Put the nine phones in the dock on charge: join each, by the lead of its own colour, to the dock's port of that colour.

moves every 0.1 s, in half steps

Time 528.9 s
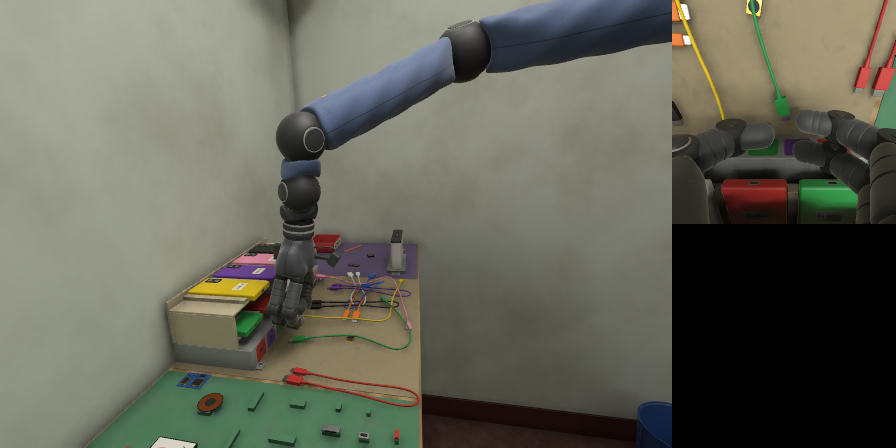C513 R474583405487599504471501404018t500480658i515519660m485520660e572453446

Rt500499501e500492500
hold
hold
R506514500503486499500
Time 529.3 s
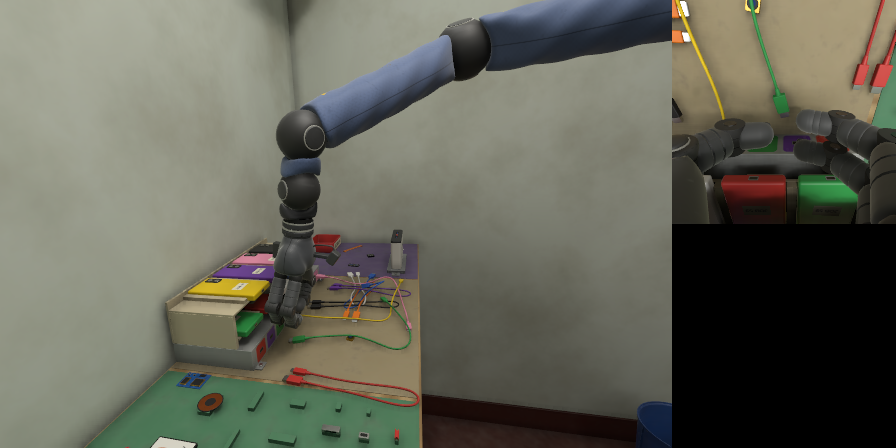C513 R474584405487599504473501404019t500479659i515520661m485520661e572452447

R513530501506474496500
R515538500509466495500
R512540498508464497500e487506479
R511536500506474496500
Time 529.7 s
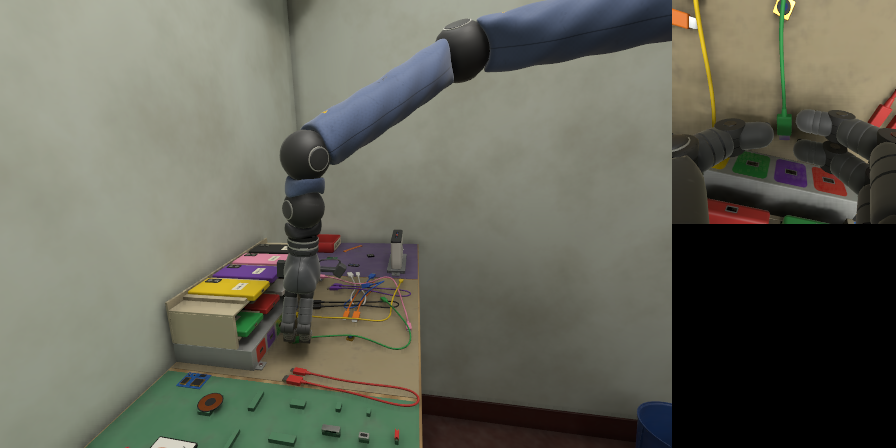C513 R477593405489599507498506400019t500479659i515520661m485520661e570453444

R507528499505484498500
R505524498
R503520499500498500500
hold
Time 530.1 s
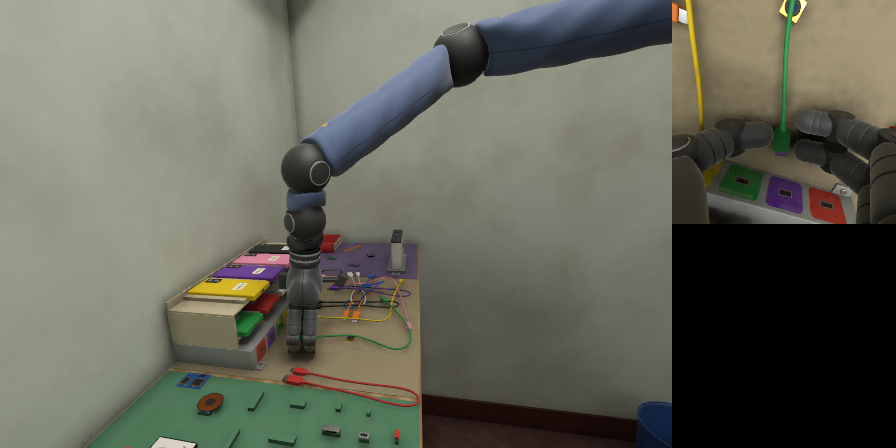C513 R478598405490599507503507400018t500479659i515519659m485520661e569456442

R500502500
hold
R501502498502500501500
hold
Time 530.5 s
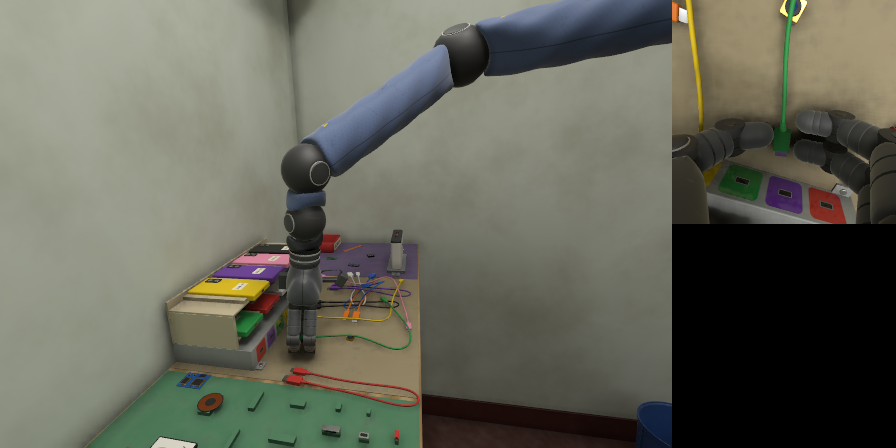C513 R478598405490599507503508400018t500479659i515519659m485520661e569456442

hold
hold
R502500501t500505500i500497501m500495499
Ri500496501m500494500
Rt500505500
